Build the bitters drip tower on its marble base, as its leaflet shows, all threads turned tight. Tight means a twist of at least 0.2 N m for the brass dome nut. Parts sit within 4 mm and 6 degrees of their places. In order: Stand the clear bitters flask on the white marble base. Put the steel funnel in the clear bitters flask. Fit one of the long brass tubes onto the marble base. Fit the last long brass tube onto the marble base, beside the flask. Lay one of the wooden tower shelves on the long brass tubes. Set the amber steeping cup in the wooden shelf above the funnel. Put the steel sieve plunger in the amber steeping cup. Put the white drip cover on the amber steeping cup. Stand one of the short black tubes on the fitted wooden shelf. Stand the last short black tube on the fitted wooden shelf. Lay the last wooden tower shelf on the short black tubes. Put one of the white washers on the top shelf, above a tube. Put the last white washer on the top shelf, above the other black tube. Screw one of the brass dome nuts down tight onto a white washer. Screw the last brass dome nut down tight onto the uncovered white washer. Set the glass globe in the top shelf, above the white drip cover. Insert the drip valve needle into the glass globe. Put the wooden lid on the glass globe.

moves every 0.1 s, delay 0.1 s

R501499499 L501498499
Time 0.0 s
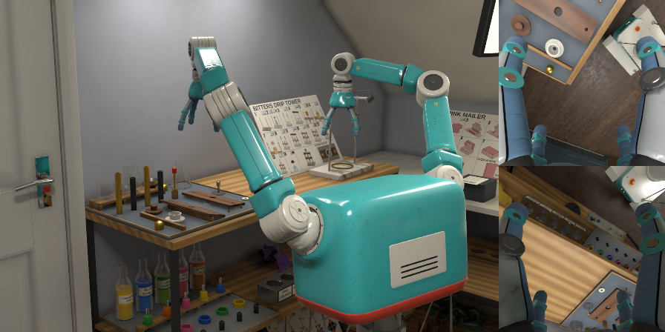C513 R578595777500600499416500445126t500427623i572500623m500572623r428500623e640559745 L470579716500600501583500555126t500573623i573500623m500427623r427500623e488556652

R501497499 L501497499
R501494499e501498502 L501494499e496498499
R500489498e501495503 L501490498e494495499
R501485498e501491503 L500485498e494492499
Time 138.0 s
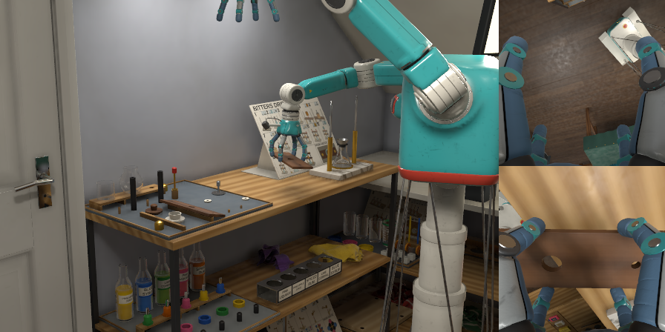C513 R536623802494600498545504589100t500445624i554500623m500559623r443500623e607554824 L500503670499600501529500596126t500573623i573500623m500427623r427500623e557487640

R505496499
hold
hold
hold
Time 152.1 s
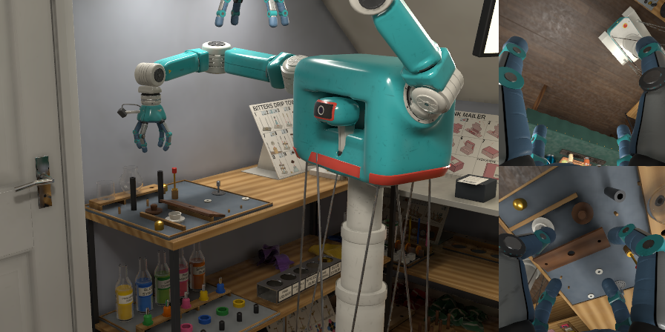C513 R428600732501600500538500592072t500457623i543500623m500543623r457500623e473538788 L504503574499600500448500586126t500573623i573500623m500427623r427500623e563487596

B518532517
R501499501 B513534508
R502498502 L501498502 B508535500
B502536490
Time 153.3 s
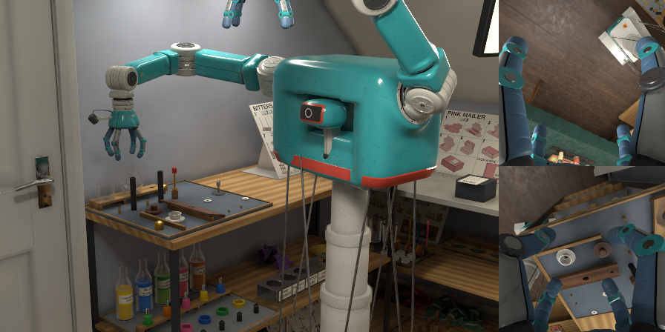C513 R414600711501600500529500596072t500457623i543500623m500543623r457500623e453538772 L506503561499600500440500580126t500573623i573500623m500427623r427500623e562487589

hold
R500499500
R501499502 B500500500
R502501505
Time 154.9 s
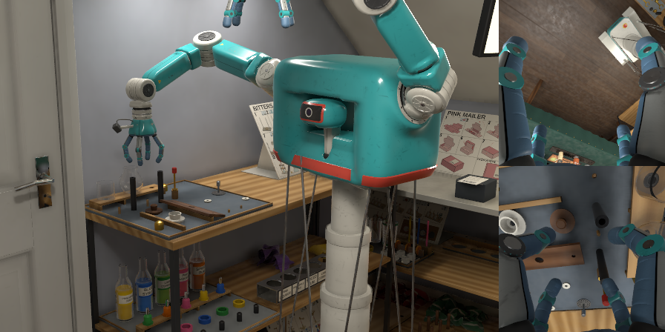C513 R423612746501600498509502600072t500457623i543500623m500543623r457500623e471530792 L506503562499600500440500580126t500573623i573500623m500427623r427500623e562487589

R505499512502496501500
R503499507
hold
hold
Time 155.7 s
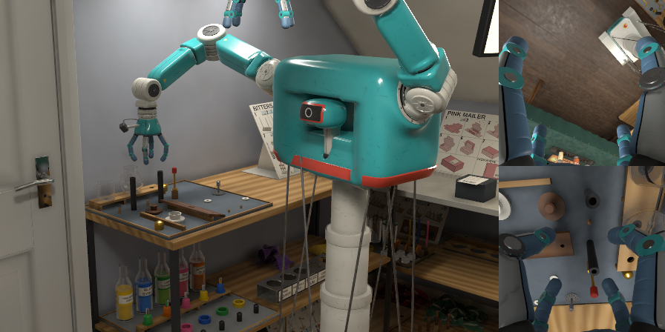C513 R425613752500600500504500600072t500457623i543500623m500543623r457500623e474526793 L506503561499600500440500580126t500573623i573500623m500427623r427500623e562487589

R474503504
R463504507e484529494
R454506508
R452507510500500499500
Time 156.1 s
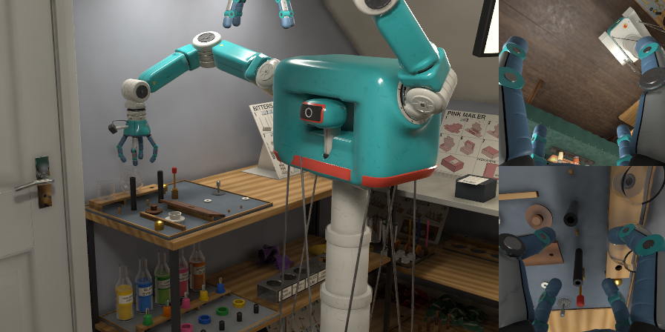C513 R414614754500600500503500600072t500457623i543500623m500543623r457500623e469534792 L506503561499600500440500580126t500573623i573500623m500427623r427500623e562487589

R456506508
R464507506 L501498500
R475511504
R484515503
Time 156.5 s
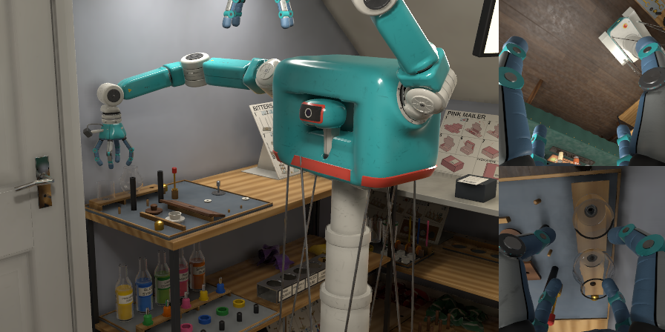C513 R395618757501600500503500600072t500457623i543500623m500543623r457500623e460548784 L506503561499600500440500580126t500573623i573500623m500427623r427500623e562487589

R492516503
R497514501
R500508501
hold
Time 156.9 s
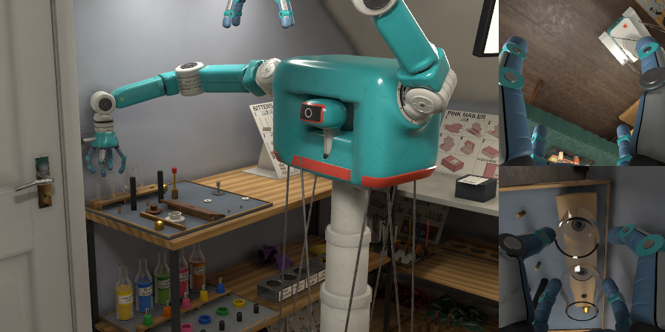C513 R390625758501600500503500600072t500457623i543500623m500543623r457500623e457554779 L506503561499600500440500580126t500573623i573500623m500427623r427500623e562487590

hold
R500501498
R499505495
R498509493500499500500
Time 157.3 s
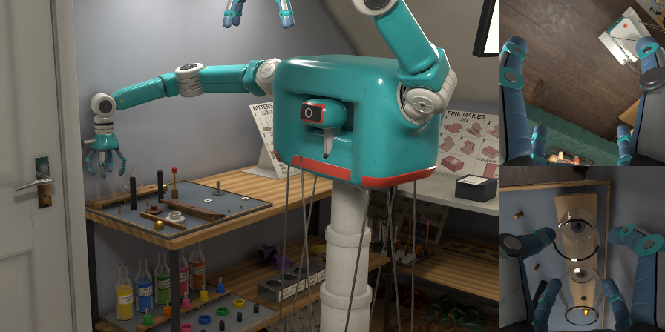C513 R390626758501600500503500600072t500457623i543500623m500543623r457500623e457555779 L506503561499600500440500580126t500573623i573500623m500427623r427500623e562487590

R499511493
R500513496
R500514499t500504500i496500500m500496500r504500500
R501512500t500505500i495500500m500495500r505500500
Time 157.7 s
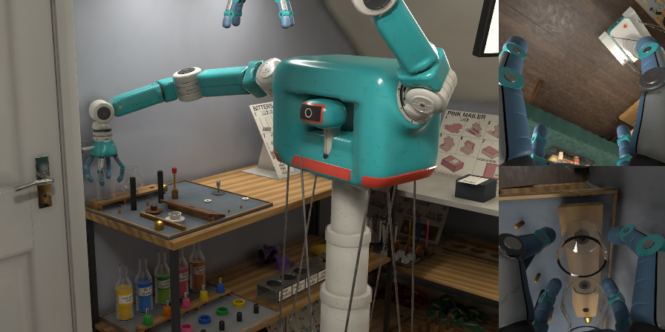C513 R389631755501600500502500600072t500457623i543500623m500543623r457500623e456558776 L506503561499600500440500580126t500573623i573500623m500427623r427500623e562487590

R501508501t500505500i495500500m500495500
R501503501t500505500i495500500m500495500r505500500
Rt500505500i495500500m500495500r505500500
Rt500505500i495500500m500495500r505500500
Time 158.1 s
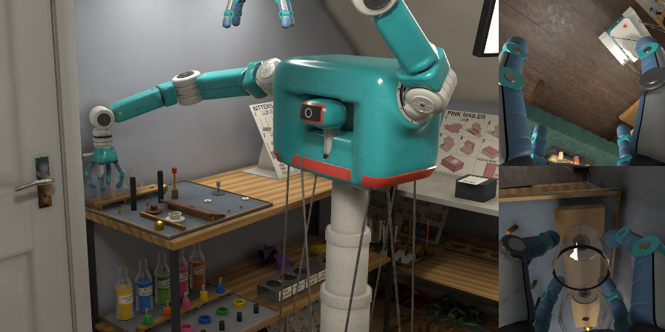C513 R389635755501600500502500600062t500462623i538500623m500538623r462500623e455561775 L506503561499600500440500580126t500573623i573500623m500427623r427500623e562487590

Rt500505500i495500500m500495500r505500500
Rt500505500i495500500m500495500r505500500
Rt500500499i499500500m500495500r505500500
Rt500503499i497500499m500496499r503500499
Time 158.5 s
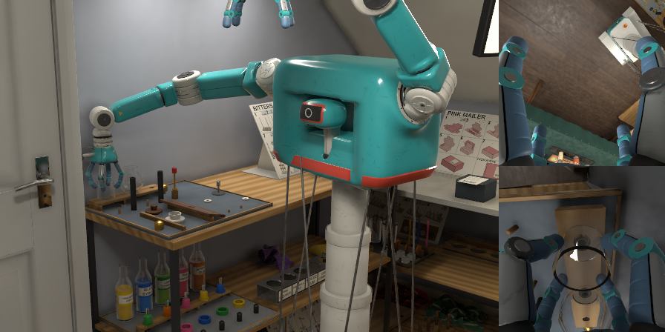C513 R389635755501600500502500600053t500467624i534500623m500533623r467500623e455561775 L506503561499600500440500580126t500573623i573500623m500427623r427500623e562487590

Rt500508498i490500497m500490497r509500497
Rt500513497i483500495m500484495r515500495
Rt500513496i482500494m500483494r517500494
R500497500m500483494r516500495
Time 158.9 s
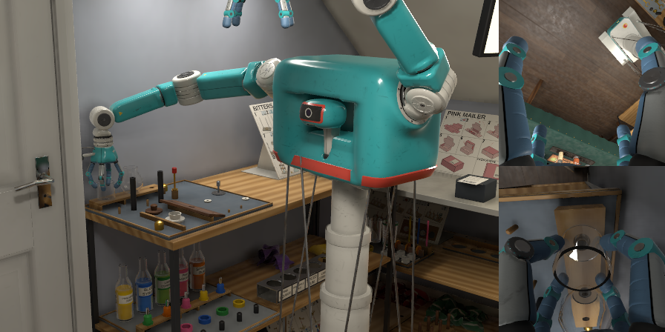C513 R389635755501600500502500600050t500468623i533500623m500532623r468500623e455561775 L506503561499600500440500580126t500573623i573500623m500427623r427500623e562487590

R500492500
R501484500i483500495
R505472498500500501500
R510463494
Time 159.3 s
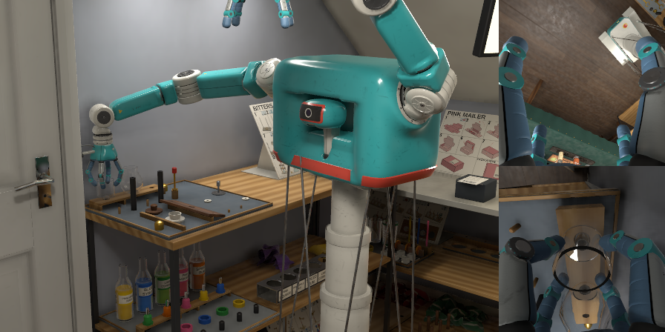C513 R389632755501600500502500600050t500468623i532500623m500532623r468500623e456559776 L506503561499600500440500580126t500573623i573500623m500427623r427500623e562487590

R519461488500501500500
R527463481
R533464477
R536463476500501500500
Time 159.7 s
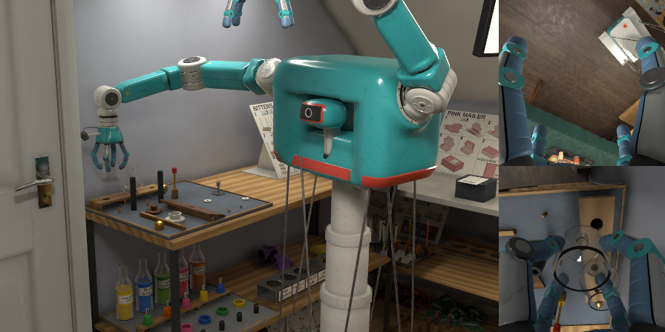C513 R397617750500600501503499600050t500468623i532500623m500532623r468500623e459548783 L506503562499600500440500580126t500573623i573500623m500427623r427500623e562487590

R536463476
R536463476500501499500
R535463476499502499500
R534465477
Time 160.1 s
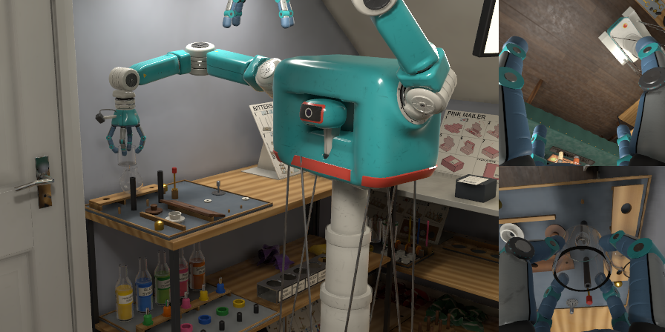C513 R412602739500600501504499600050t500468623i532500623m500532623r468500623e464537787 L506503562499600500440500580126t500573623i573500623m500427623r427500623e562487590

R530473480
R524483484
R515495490500501500500
R506504495
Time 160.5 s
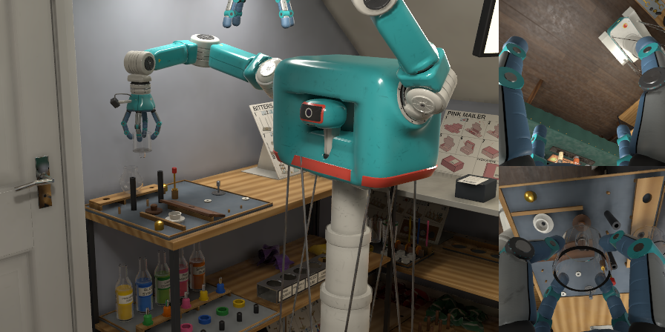C513 R425590730500600500506500600050t500468623i532500623m500532623r468500623e466532788 L506503561499600500440500580126t500573623i573500623m500427623r427500623e562487590

R502505499
hold
hold
hold
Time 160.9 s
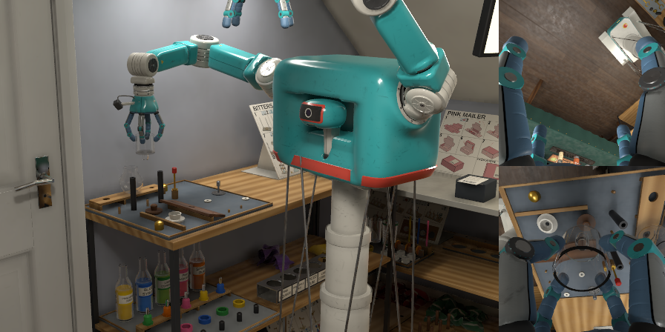C513 R426592728500600500507500600050t500468623i532500623m500532623r468500623e466532788 L506503562499600500440500580126t500573623i573500623m500427623r427500623e562487590

B499501498
B495501491
B490501481
B484500474
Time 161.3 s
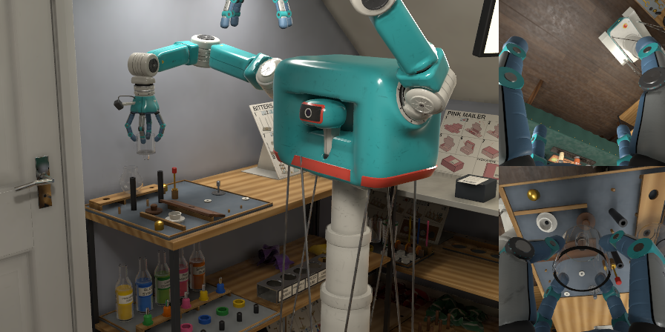C513 R427592731500600501508499600050t500468623i532500623m500532623r468500623e469532790 L504503562499600500441500581126t500573623i573500623m500427623r427500623e561487590

R503498503 L503497504 B479499466
B474498456
B470497445
R501499501 B466496434
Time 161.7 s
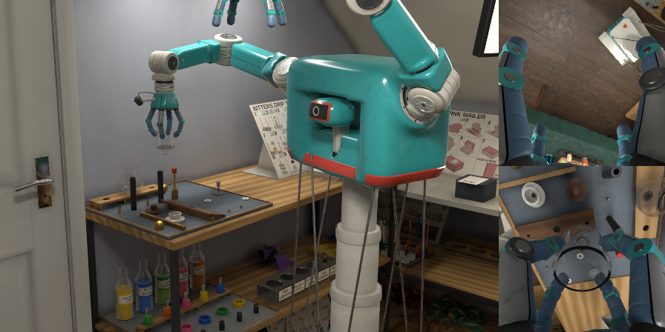C513 R441592749500600501518500598050t500468623i532500623m500532623r468500623e488532804 L502503574499600500449500586126t500573623i573500623m500427623r427500623e560487595

R501498502 L500498501e498499505 B463496421
B461495411
R501498501 L500498502 B459494402
B457494394
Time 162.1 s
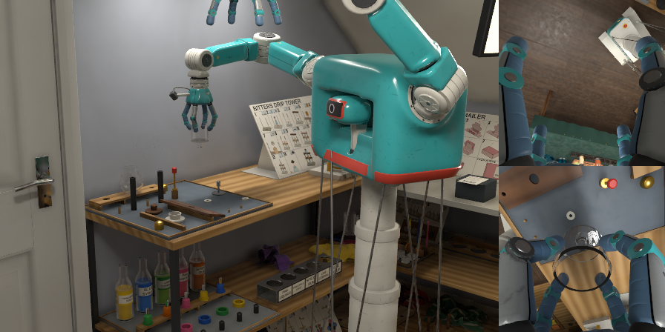C513 R468592776500600500533500594050t500468623i532500623m500532623r468500623e522532822 L499503593499600500464500593126t500573623i573500623m500427623r427500623e560487606

B457493391
R502498500 B459491392
L500499499 B460490395
R499499500 B462489395
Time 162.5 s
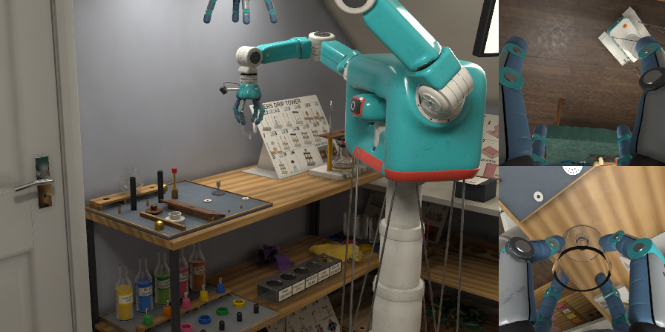C513 R508592805500600500554500584050t500468623i532500623m500532623r468500623e572532838 L498502620499600500486500599126t500573623i573500623m500427623r427500623e559487619

B464488399
B467486407
R499499499 B471485414
B475484422
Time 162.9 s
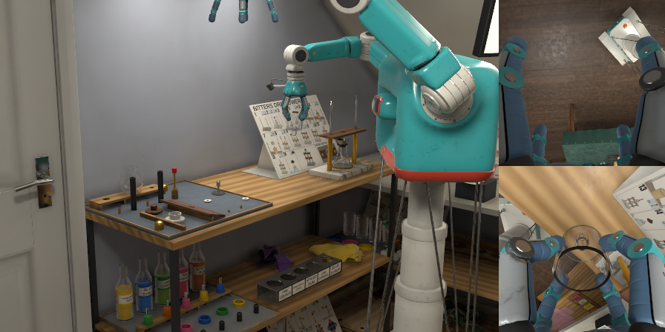C513 R547592823500600500570500572050t500468623i532500623m500532623r468500623e617532842 L499503645499600500506500600126t500573623i573500623m500427623r427500623e560487631

B479483429
L500499499 B483482440
L500499498 B488481450
R499499499
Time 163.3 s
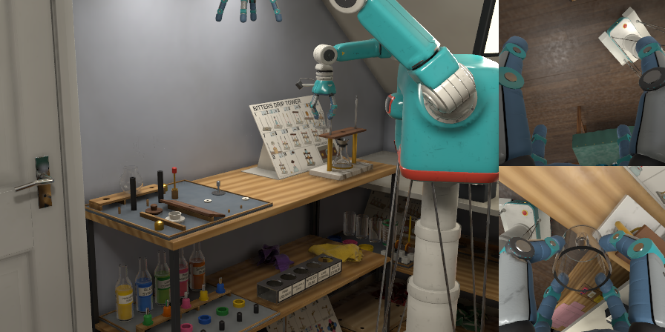C513 R571592830500600500578500563050t500468623i532500623m500532623r468500623e642532841 L502503658499600500518500598126t500573623i573500623m500427623r427500623e561487637

hold
R497500500 L498500501
R498498498 L500499497
R502496498500500500500
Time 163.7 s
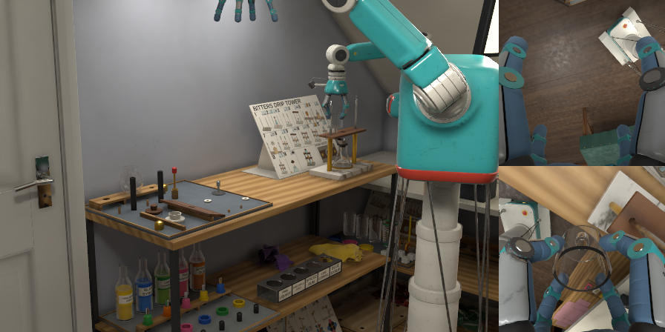C513 R580593834500600500582500557050t500468623i532500623m500532623r468500623e652532839 L500503668499600500525500597126t500573623i573500623m500427623r427500623e557487642

L504497499
hold
R499499500
hold
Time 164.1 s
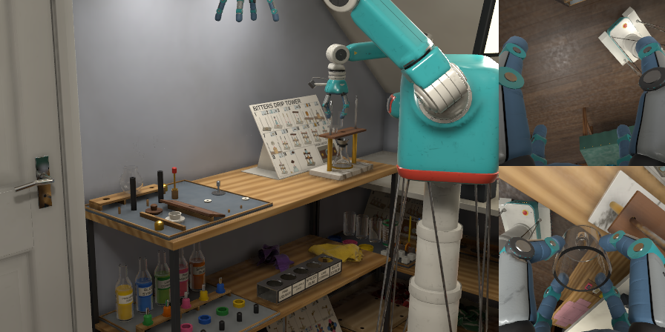C513 R581592834500600500582500557050t500468623i532500623m500532623r468500623e652532839 L500503667499600501525500597126t500573623i573500623m500427623r427500623e558486641

hold
R508498500 B500500500
R514497500
R520495503
